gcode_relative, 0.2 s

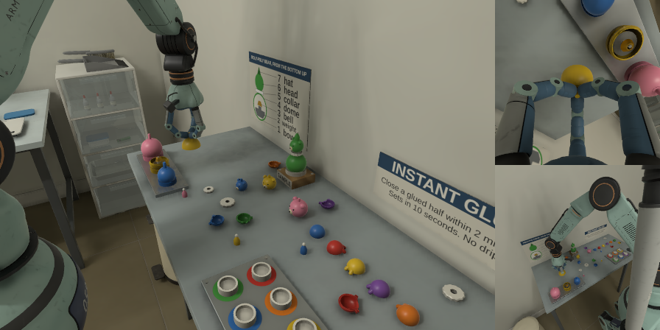R 365 306 889, 0 -1 -100, -34 94 -1, 3, tips 0 -10 132, 8 5 132, -8 4 132. Base. Camera 145 -501 1239, 38 79 -47, 89 -45 -4

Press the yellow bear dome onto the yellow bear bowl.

G91 G1 X-41.3 Y5.0 Z2.4 A0.0 B0.0 C0.0 S0.0
